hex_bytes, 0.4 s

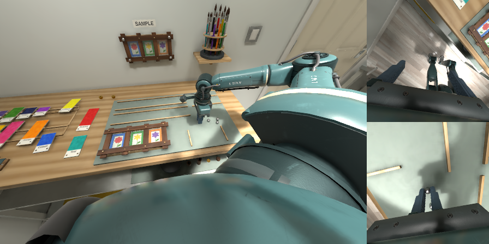R 83 461 430, 0 100 0, -17 0 98, 14. L -387 220 -9, 0 100 0, 76 0 64, 110. Base. Head -40 48. Camera 1349, 0 74 67, 100 0 0

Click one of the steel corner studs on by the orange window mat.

965803668800800800FFD800800800800800800000800800800800800
